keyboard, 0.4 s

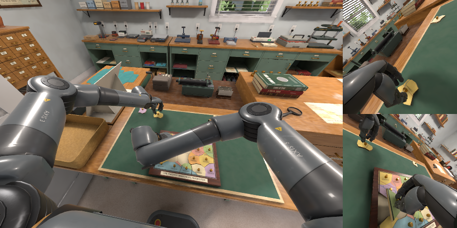R -34 537 294, 0 100 -7, 72 5 69, 1, tips 17 40 123, 25 59 124, 6 56 124, -14 43 57. L -96 563 594, 0 100 0, -63 0 -78, 27, tips 17 -25 123, 25 -69 125, 6 -68 125, -13 -40 66. Base. Camera 1441, 0 71 71, 100 0 0

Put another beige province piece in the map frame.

R> a14 f19 s6 e1 x1
